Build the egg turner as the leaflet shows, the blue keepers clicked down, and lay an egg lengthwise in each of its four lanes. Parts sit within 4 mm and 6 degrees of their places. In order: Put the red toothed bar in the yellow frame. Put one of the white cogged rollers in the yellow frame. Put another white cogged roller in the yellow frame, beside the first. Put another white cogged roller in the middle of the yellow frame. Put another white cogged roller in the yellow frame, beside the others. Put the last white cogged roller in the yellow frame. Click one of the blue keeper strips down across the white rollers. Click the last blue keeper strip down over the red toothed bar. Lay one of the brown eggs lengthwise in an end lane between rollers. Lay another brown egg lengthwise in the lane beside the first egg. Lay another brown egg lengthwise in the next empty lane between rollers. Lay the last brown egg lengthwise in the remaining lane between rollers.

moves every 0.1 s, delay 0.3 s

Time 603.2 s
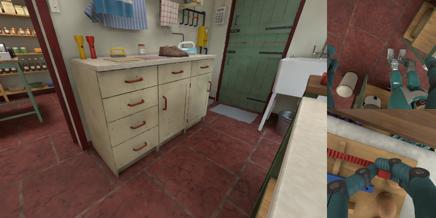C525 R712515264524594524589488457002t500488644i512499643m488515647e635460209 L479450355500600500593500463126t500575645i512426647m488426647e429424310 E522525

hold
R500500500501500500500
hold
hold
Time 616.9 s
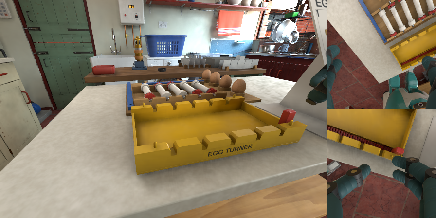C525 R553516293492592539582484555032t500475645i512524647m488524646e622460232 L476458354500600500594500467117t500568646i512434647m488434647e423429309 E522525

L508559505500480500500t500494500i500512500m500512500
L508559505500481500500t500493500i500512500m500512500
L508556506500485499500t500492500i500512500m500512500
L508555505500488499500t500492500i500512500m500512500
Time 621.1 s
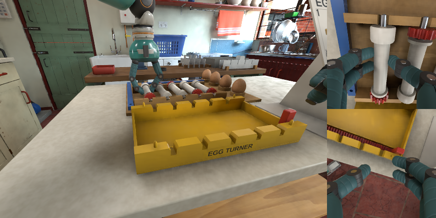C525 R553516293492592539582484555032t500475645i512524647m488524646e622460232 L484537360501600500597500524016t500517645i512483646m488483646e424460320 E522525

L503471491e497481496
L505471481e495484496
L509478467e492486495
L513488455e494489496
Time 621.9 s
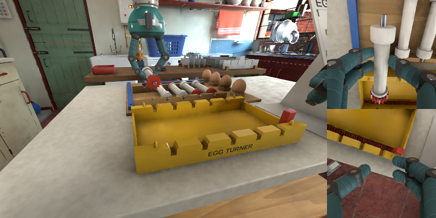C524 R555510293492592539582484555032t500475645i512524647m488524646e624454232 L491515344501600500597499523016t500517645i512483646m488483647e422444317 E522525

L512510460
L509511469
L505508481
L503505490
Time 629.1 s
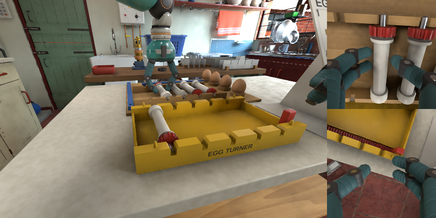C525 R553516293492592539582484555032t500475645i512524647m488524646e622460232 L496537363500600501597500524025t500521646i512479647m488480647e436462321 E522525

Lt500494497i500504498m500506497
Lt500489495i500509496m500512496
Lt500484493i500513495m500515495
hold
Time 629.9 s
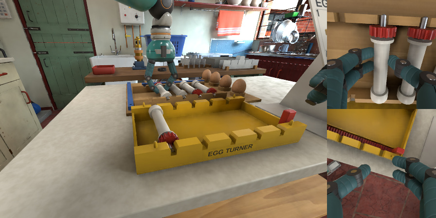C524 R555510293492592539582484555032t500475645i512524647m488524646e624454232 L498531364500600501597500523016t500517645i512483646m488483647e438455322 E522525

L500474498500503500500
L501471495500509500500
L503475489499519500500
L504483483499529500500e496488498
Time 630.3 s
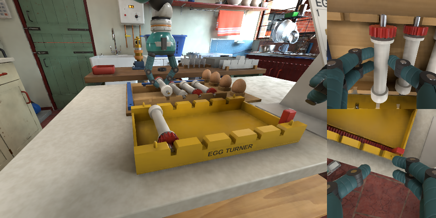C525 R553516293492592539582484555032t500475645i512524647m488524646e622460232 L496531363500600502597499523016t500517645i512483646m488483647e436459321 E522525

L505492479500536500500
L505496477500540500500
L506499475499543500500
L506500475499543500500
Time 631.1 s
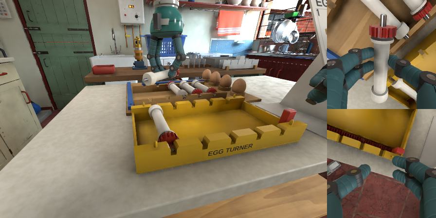C525 R553516293492592539582484555032t500475645i512524647m488524646e622460232 L500521347501600500574500433016t500517645i512483646m488483647e431453320 E522525

L506500475500543500500
L506500475500543500500
L506500475499543500500
L507500475499543500500
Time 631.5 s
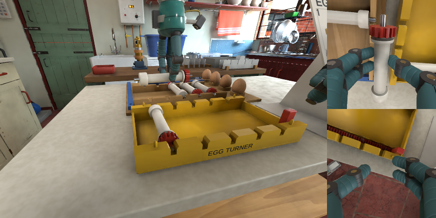C525 R553516293492592539582484555032t500475645i512524647m488524646e622460232 L503521336501600500518500402016t500517645i512483646m488483647e431453320 E522525

L507501475500543500500e505498500
L507501474500544500500
L507503472500543500500
L507507469499541500500
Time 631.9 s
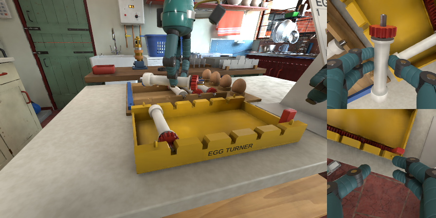C524 R555510293492592539582484555032t500475645i512524647m488524646e624454232 L507515325500600499456500410016t500517645i512483646m488483647e433448320 E522525

L507509470499536500500
L507510472500529500500
L505509478500519500500
L503506487500509500500
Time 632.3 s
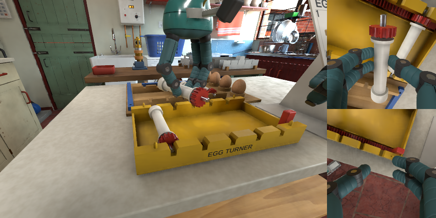C525 R553517293492592539582484555032t500475645i512524647m488524646e622460232 L509524313500600499412500453016t500517645i512483646m488483647e435455320 E522525

L502503494500504500500
hold
L500500499
hold
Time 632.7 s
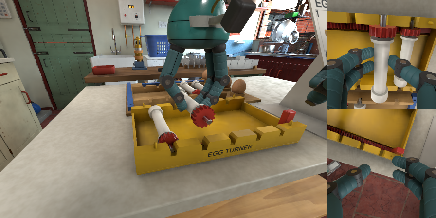C525 R553516293492592539582484555032t500475645i512524647m488524646e622460232 L511527305500600500403500476016t500517645i512483646m488483647e439458321 E522525

hold
L499501502e499497500
L499503503
L499507504
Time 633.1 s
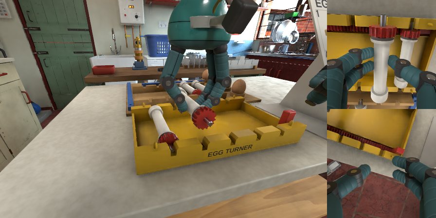C525 R553516293492592539582484555032t500475645i512524647m488524646e622460232 L511527304500600500403500477016t500517645i512483646m488483647e439458321 E522525

L499510504501499499500
L499515503
L499516502
L499515500
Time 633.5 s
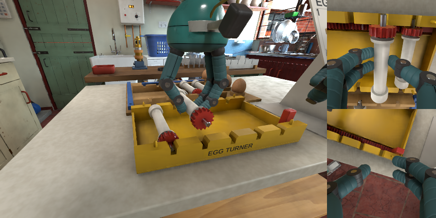C525 R553516293492592539582484555032t500475645i512524647m488524646e622460232 L510529306500600500403500477016t500517645i512483646m488483647e439457321 E522525

L500512500
L500509500
L500505500
hold
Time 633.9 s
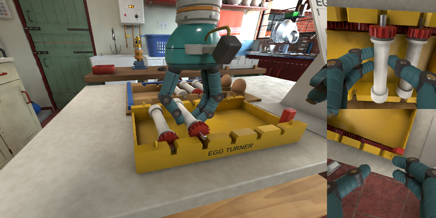C525 R553516293492592539582484555032t500475645i512524647m488524646e622460232 L510535306500600501403500476016t500517645i512483646m488483647e439461321 E522525

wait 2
L500500500t500492497i500506498m500507498
Lt500501500i500501500m500501500
Lt500502500i500499500m500499500
Lt500502500i500497500m500497500
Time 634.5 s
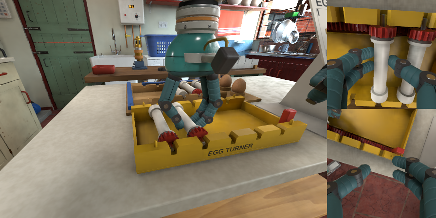C525 R553516293492592539582484555032t500475645i512524647m488524646e622460232 L510537306500600501403501476016t500517645i512483646m488483647e439463322 E522525

Lt500503500i500496500m500496500
Lt500505500i500494500m500494500
Lt500505500i500496500
hold
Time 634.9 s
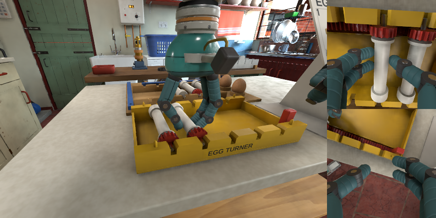C525 R553516293492592539582484555032t500475645i512524647m488524646e622460232 L510537306500600501403501476021t500519645i512481647m488481647e439463322 E522525

hold
hold
L500498500
L500495500
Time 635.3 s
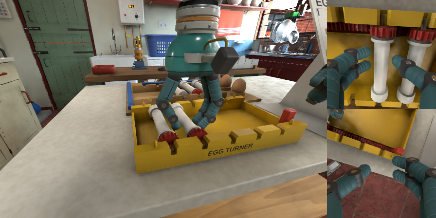C525 R553516293492592539582484555032t500475645i512524647m488524646e622460232 L510537306500600501403501476031t500525645i512476647m488476647e439463322 E522525

L499489501500498500500
L498481503500494500500
L496476508500486500500
L492475513500476500500
L489477518500467500500e486483496
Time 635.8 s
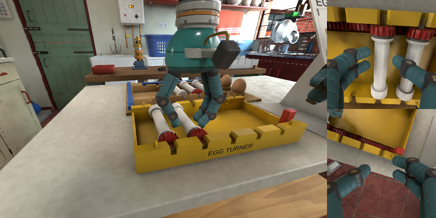C525 R553516293492592539582484555032t500475645i512524647m488524646e622460232 L510535306500600501403500475032t500525645i512476647m488476647e438461321 E522525

L487482522500460500500
L487488523500457500500
L486495523500456501500
L486498524500456501500
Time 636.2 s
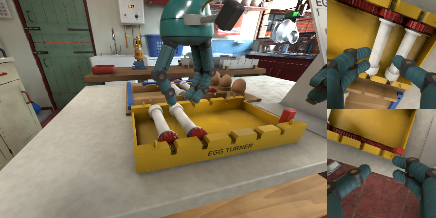C525 R553516293492592539582484555032t500475645i512524647m488524646e622460232 L507525312500600501417501445032t500525645i512476647m488476647e434455320 E522525

L486500523500456500500e487496497
L486500523500456500500e489496497
L486499524500456500500e489497497
L486499524501456500500e489498497
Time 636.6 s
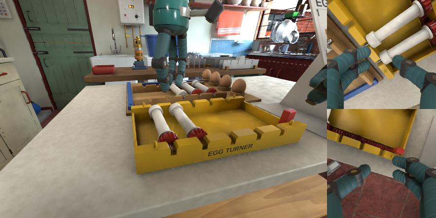C525 R553516293492592539582484555032t500475645i512524647m488524646e622460232 L501521322500600500467500405032t500525645i512476647m488476647e427453319 E522525

L486499523501456500500e490498497
L486498523500456500500e491497497
L486497524500456500500
L486495523500456500500
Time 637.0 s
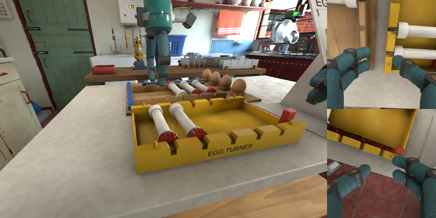C525 R553516293492592539582484555032t500475645i512524647m488524646e622460232 L494521332500600500533500405032t500525645i512476647m488476647e423452318 E522525

L486493524501456500500
L485493525500457501500
L483493528500458501500
L483493529501462500500e498494498
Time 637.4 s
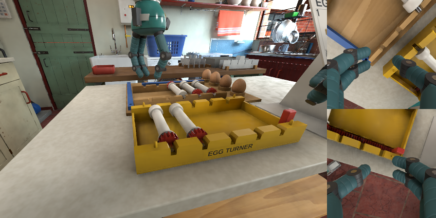C525 R553516293492592539582484555032t500475645i512524647m488524646e622460232 L488520342500600500584500446032t500525645i512476647m488476647e419451317 E522525

L484494526501470500500e498495498
L488494520500480500500
L493497512500489500500
L497498506
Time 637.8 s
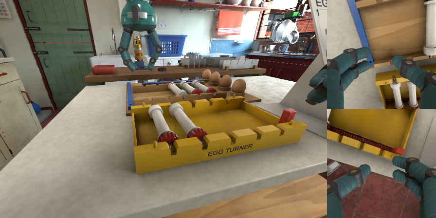C525 R553516293492592539582484555032t500475645i512524647m488524646e622460232 L481517354500600500600500504032t500525645i512476647m488476647e418450316 E522525

hold
L500500501500500500500
L500500500
hold
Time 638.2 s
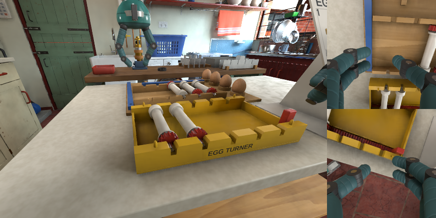C525 R553516293492592539582484555032t500475645i512524647m488524646e622460232 L477515360500600500597500524032t500525645i512476647m488476647e418450316 E522525

B501498500
B505493500
B510485500
B515478500
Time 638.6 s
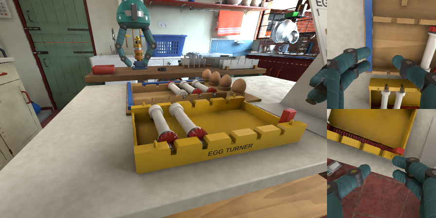C525 R553516293492592539582484555032t500475645i512524647m488524646e622460232 L477515360500600500597500524032t500525645i512476647m488476647e418450316 E522525

B519472500
B521469500
B521468500
B520469500
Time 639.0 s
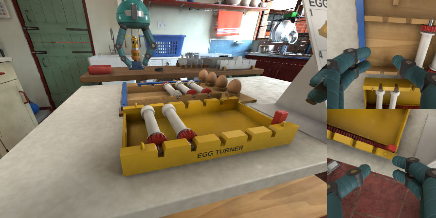C525 R558511293492592539582484555032t500475645i512524647m488524646e628455232 L483510360500600500597500524032t500525645i512476647m488476647e424445316 E522525

B518473500
B515478500
B510485500
hold
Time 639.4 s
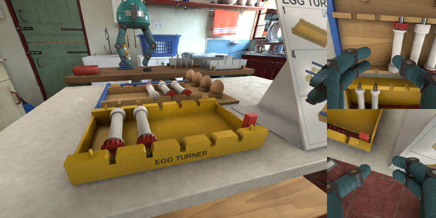C525 R557513292492592539582484555032t500475645i512524647m488524646e626457231 L482512359500600500597500524032t500525645i512476647m488476647e422446316 E522525

R498499499500500499500
hold
hold
hold
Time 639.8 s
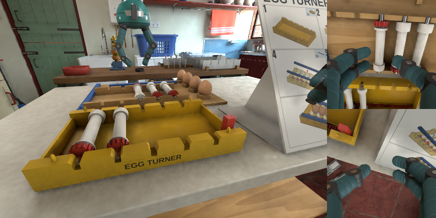C525 R554515293491592539582484556032t500475645i512524647m488524646e623459232 L479514360500600500597500524032t500525645i512476647m488476647e419449316 E522525

hold
hold
hold
L500504500
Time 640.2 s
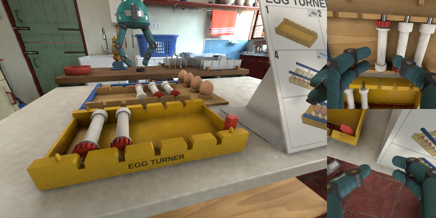C525 R555515293492592539582484555032t500475645i512524647m488524646e624459232 L479514360500600500597500524032t500525645i512476647m488476647e420449316 E522525

L501510500
L500516500
L500519500
L500519500
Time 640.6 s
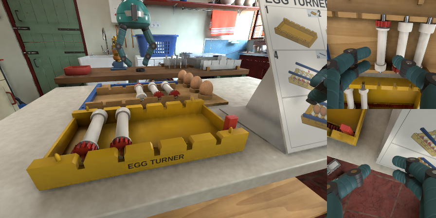C525 R554515293492592539582483555032t500475645i512524647m488524646e623459232 L479515360500600500597500524032t500525645i512476647m488476647e420449316 E522525

L501517500
L500512500
L500507500
hold
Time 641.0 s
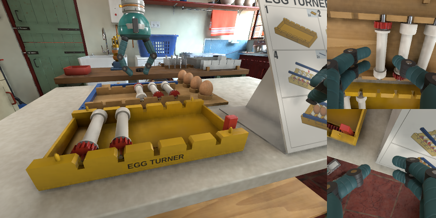C525 R554515293492592539582484555032t500475645i512524647m488524646e623459232 L479522360500600500597500524032t500525645i512476647m488476647e420452317 E522525

hold
hold
L500503500
L500508500
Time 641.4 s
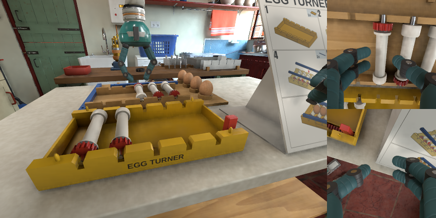C525 R554515293492592539582483555032t500475645i512524647m488524646e623459232 L479526360500600500597500524032t500525645i512476647m488476647e420454318 E522525

L500514500
L500517500
L500518500501501500500
L500517500
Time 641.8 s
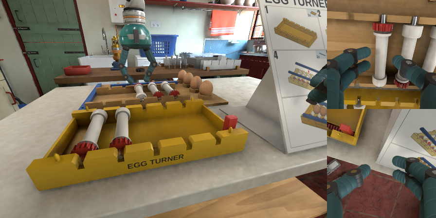C525 R554515293492592539582483555032t500475645i512524647m488524646e623459232 L479528360500600500597500524032t500525645i512476647m488476647e420454318 E522525

L500512500500500500500
L500507500
hold
hold
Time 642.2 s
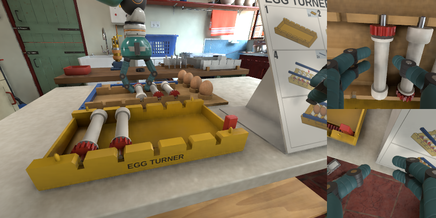C525 R554515293492592539582484555032t500475645i512524647m488524646e623459232 L479535360500600501597500523032t500525645i512476647m488476647e420458318 E522525

hold
Lt500495500i500505500m500506499
hold
Lt500495500i500505500m500506500
Lt500495500i500505500m500505500
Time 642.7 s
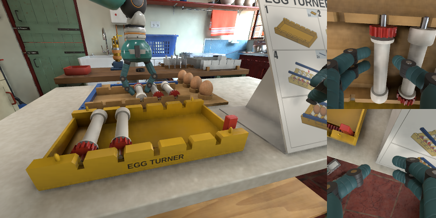C525 R554515293492592539582483555032t500475645i512524647m488524646e623459232 L479537360500600500597500524031t500525645i512476647m488476647e421459319 E522525

Lt500495500i500505500m500505500
Lt500498500i500502500m500501500
L501500500t500495498i500504498m500505498
Lt500489495i500509496m500509496
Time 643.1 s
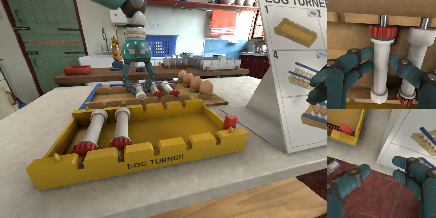C525 R554515293492592539582483555032t500475645i512524647m488524646e623459232 L479536360500600500597500524020t500519646i512482647m488482647e421459319 E522525

Lt500484493i500513495m500513495
hold
L500498500m500513496
L500495500
L500488500
L500480499
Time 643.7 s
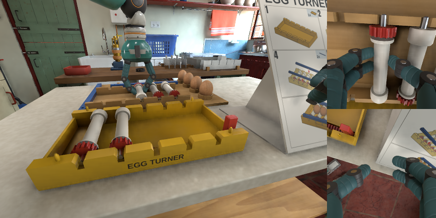C525 R554515293492592539582484555032t500475645i512524647m488524646e623459232 L479536360500600500597500524016t500517645i512483646m488483646e421459319 E522525

L500474497500504500500
L501471495500510500500e498485497
L503475490500519500500e498486497
L505483483500528500500
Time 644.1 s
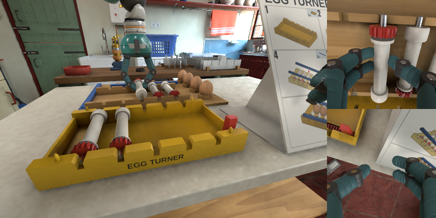C525 R554515293492592539582484555032t500475645i512524647m488524646e623459232 L479532360500600500597500524016t500517645i512483646m488483647e420457318 E522525

L505491478500536500500
L505496477500540500500
L505500476499542500500
L506500475499543500500
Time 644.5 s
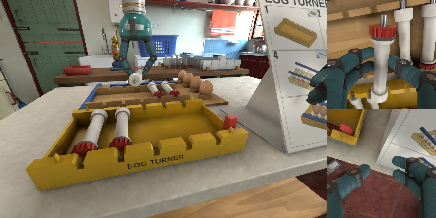C525 R554515293492592539582484555032t500475645i512524647m488524646e623459232 L481521356500600501600500497016t500517645i512483646m488483647e418451317 E522525

L506500475500543500500e497496498
L507500475500543500500
L507500475499543500500
L506500475499543500500
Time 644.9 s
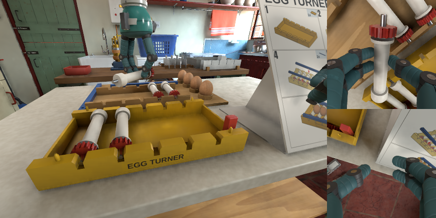C525 R554515293492592539582484555032t500475645i512524647m488524646e623459232 L483520345500600500579500439016t500517645i512483646m488483647e415451316 E522525

L506500475500543500500
L506500475500543500500
L506500475499543500500e501497500
L506500475499543500500
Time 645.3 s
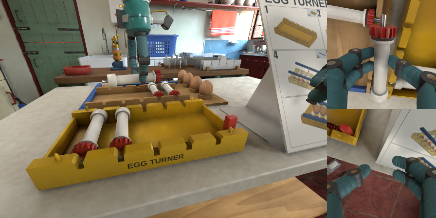C525 R554515293492592539582484555032t500475645i512524647m488524646e623459232 L486520334500600500527500404016t500517645i512483646m488483647e415451315 E522525

L507500475499543500500
L507501474499543500500
L507503473500542500500
L507507470500541500500e509503504
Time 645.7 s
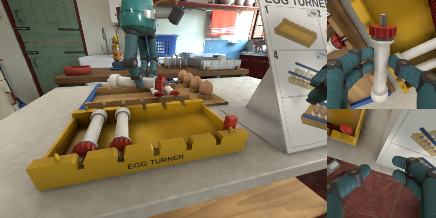C525 R554515293492592539582483555032t500475645i512524647m488524646e623459232 L489520323500600500463500407016t500517645i512483646m488483647e415451315 E522525

L507510469499537500500e511502504
L507510472500529500500
L506508479500519500500
L503507487499509500500
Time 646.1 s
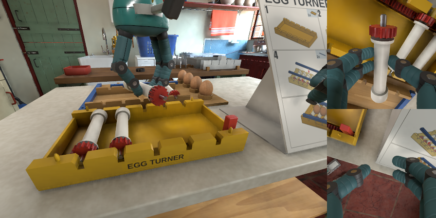C525 R554515293492592539582484555032t500475645i512524647m488524646e623459232 L492522311500600500415500447016t500517645i512483646m488483647e419452317 E522525

L501503494499503500500
L500501498500501500500
hold
L500499500
